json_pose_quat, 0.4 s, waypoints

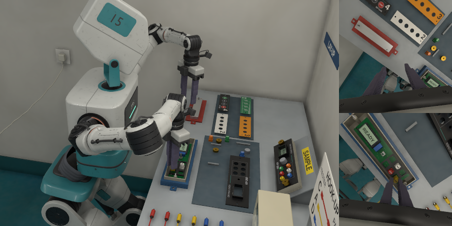R 326 -104 59, 0 -1 -100, 69 -73 1, 15. L 335 287 138, 0 0 -100, 69 -72 0, 60. Base. Camera 461 -1283 955, -11 86 -50, 99 16 5
{"right": {"position": [0.326, -0.104, 0.059], "rotation": [0.004, 0.929, 0.370, 0.001], "gripper": 0.015}, "left": {"position": [0.335, 0.287, 0.138], "rotation": [0.001, -0.927, -0.374, -0.001], "gripper": 0.060}, "base": [0.000, 0.000, 0.000]}

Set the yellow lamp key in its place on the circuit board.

{"right": {"position": [0.327, -0.103, 0.055], "rotation": [-0.001, 0.931, 0.365, 0.002], "gripper": 0.012}}
